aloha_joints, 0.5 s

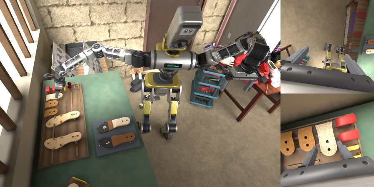R joints 96 117 -113 61 -92 53 23, 89 -813 836, 9 -36 -93, -97 -25 1, 62. L joints 154 33 -130 80 138 -103 33, 412 231 1230, 0 0 -100, 0 -100 0, 110. Torso joints 378. Base. Camera 983 -289 1787, -69 7 -72, 4 100 6
[2.694, 0.577, -2.271, 1.393, 2.414, -1.802, 0.580, 1.00, 1.673, 2.037, -1.977, 1.059, -1.614, 0.917, 0.405, 0.56, 0.378, 0.000, 0.000, 0.000]

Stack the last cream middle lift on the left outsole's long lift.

[2.694, 0.577, -2.271, 1.393, 2.414, -1.802, 0.580, 1.00, 1.717, 2.011, -2.088, 1.018, -1.577, 0.851, 0.394, 0.56, 0.378, 0.000, 0.000, 0.000]
